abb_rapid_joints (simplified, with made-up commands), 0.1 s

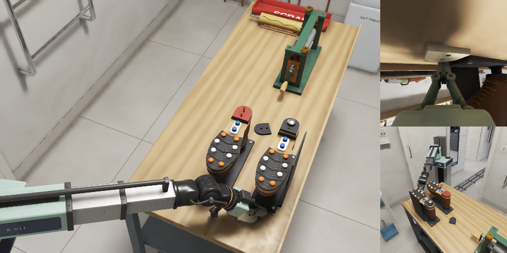R joints -22 80 119 119 -15 -31 19, 859 288 23, 75 16 -64, -20 98 0, 0. Torso joints 623. Base. Camera 740 -410 1210, -10 65 -75, 99 13 -1
MoveAbsJ [-21.6,79.8,118.6,118.6,-14.6,-30.9,19.2], v10, fine, tool0;
g_MoveTo 0.0;
Set_torso [622.8];
Set_base [0.0,0.0,0.0];

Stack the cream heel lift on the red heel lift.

MoveAbsJ [-21.8,79.3,112.3,112.3,-15.0,-30.5,19.8], v300, fine, tool0;
Set_base [-0.1,0.1,0.0];
